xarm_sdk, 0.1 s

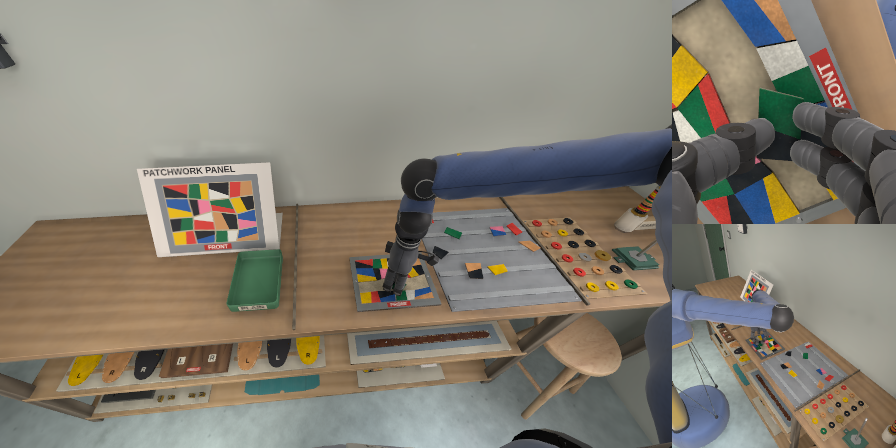R 567 -225 46, 0 0 -100, -86 51 0, 12, tips 0 -18 176, 15 16 178, -15 16 178. Base. Head -5 45. Camera 137 -13 735, 71 -5 -71, -8 -100 0
arm.set_servo_cartesian([566.7, -224.8, 45.9, 179.8, 0.2, -120.7])
arm.set_gripper_position(66)
arm.move_thumb(0.0, -18.5, 176.4)
arm.move_index(15.2, 15.8, 178.2)
arm.move_middle(-15.2, 16.1, 178.1)
base.move(0.0, 0.0, 0.0)
head.move(-4.6, 44.7)

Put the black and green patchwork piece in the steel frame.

arm.set_servo_cartesian([573.3, -180.8, 41.5, 179.7, 0.2, -102.2])
arm.set_gripper_position(0)
arm.move_thumb(0.0, -8.9, 172.7)
arm.move_index(15.2, 8.9, 175.4)
arm.move_middle(-15.2, 9.3, 175.4)
